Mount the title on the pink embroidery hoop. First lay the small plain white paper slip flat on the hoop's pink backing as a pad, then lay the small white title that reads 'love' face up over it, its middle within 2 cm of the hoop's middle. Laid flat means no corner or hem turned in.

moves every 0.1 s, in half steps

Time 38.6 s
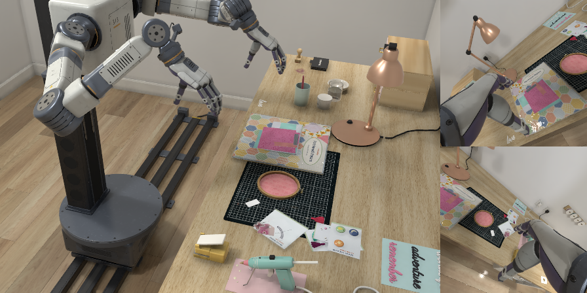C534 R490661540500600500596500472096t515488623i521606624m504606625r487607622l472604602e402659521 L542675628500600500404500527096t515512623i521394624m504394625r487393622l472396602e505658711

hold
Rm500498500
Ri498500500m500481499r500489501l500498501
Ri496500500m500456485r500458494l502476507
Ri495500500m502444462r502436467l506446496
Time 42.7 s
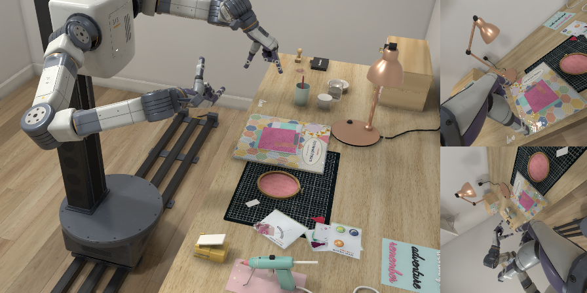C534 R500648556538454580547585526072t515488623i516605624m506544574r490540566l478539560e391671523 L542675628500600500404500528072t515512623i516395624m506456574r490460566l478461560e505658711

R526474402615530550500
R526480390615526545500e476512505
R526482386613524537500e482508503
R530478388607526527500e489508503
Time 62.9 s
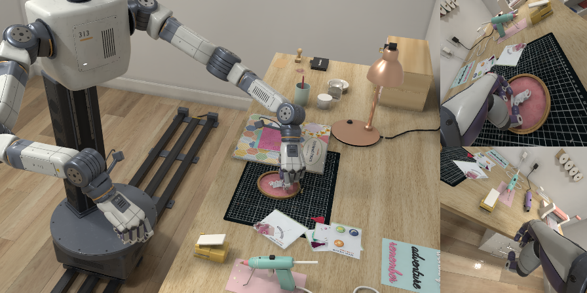C534 R453717469500600500590500456014t517526607i517568608m506543574r490540566l479539559e358678515 L558741554495600500492500600016t517475606i517432608m506456568r490459561l479460555e508677638

hold
hold
hold
L502502501
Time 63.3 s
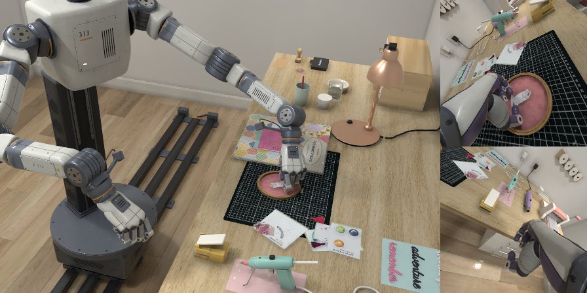C534 R453717469500600500590500456014t517526607i517568608m506543574r490540566l479539559e358678515 L558741554496600500491500600016t517475606i517432608m506456568r490459561l479460555e507677637

hold
hold
hold
Lt500499500i500502499
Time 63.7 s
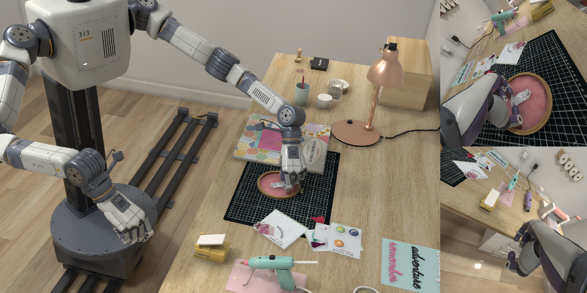C534 R453717469500600500590500456014t517526607i517568608m506543574r490540566l479539559e358678515 L558742554496600500491500600016t517475606i517432608m506456568r490459561l479460555e507677637

Lt501500500i500501500
Lt500502500i500498500
Lt499505501i499495500
Lt499504500
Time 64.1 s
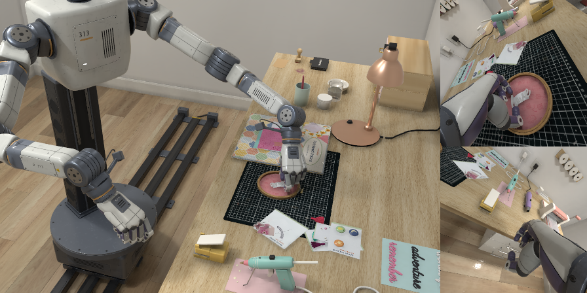C534 R453717469500600500590500456014t517526607i517568608m506543574r490540566l479539559e358678515 L558742554496600500491500600021t516478607i517429608m506456568r490459561l479460555e507677637

Lm500500503r500500502l500500502
Li500499500m500500504
Lm500500505
L500494500r500500502l500500502
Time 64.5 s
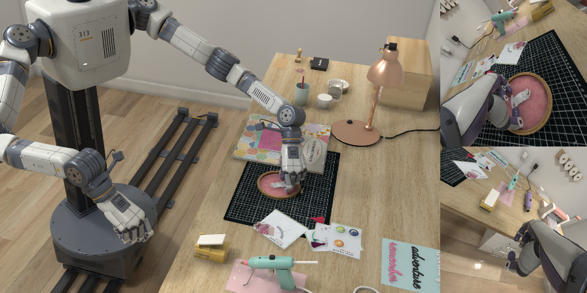C534 R453717469500600500590500456014t517526607i517568608m506543574r490540566l479539559e358678515 L558741554496600500491500600023t516479607i516427608m506457573r490459563l478460557e507677637

L500482500r500500502
L498464503m500500501r500500502
L496446511r500500502l500501501
L491432525
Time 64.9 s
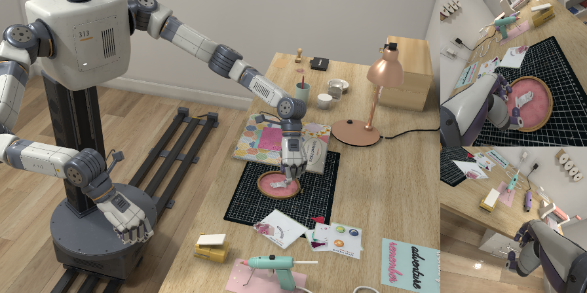C534 R453717469500600500590500456014t517526607i517568608m506543574r490540566l479539559e358678515 L558733555496600500491500600023t516479607i517427608m506457574r490459565l478460559e510676642

L483420541e535482587
L476420558l501501500e535478603
L471428571
L470442577
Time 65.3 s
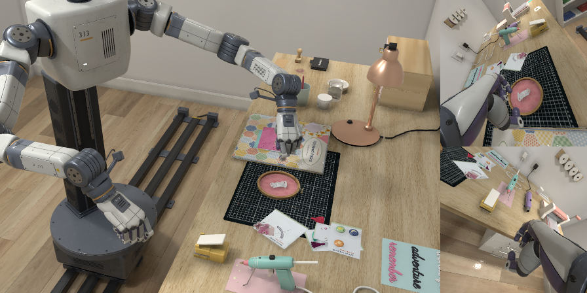C534 R453717469500600500590500456014t517526607i517568608m506543574r490540566l479539559e358678515 L554720565496600500491500600023t516479607i517427608m506457574r490459566l479461559e516673661

L471452575
L474466566
L480476551
L486486533
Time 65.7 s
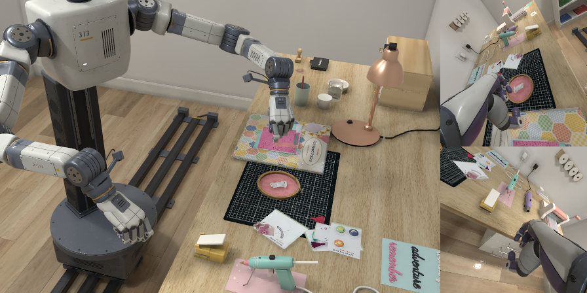C534 R453717469500600500590500456014t517526607i517568608m506543574r490540566l479539559e358678515 L548712579496600500491500600023t516479607i517427608m506457574r490459566l479461559e518671677

L494494515
hold
hold
hold
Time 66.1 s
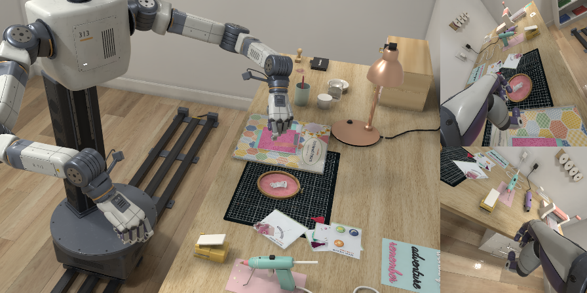C534 R453717469500600500590500456014t517526607i517568608m506543574r490540566l479539559e358678515 L548711580496600500491500600023t516479607i517427608m506457574r490459566l479461559e518670679

hold
hold
hold
hold
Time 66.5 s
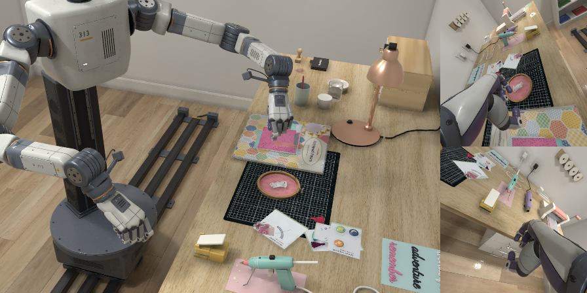C534 R453717469500600500590500456014t517526607i517568608m506543574r490540566l479539559e358678515 L548711580496600500491500600023t516479607i517427608m506457574r490459566l479461559e518670679

hold
hold
hold
hold
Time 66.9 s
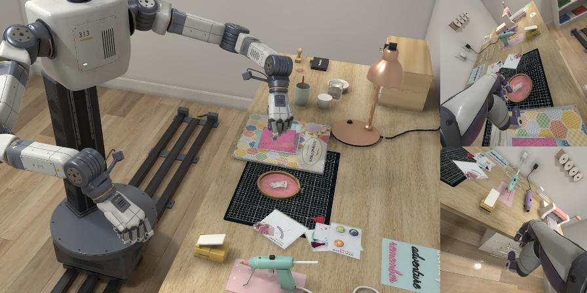C534 R453717469500600500590500456014t517526607i517568608m506543574r490540566l479539559e358678515 L548711580496600500491500600023t516479607i517427608m506457574r490459566l479461559e518670679

done
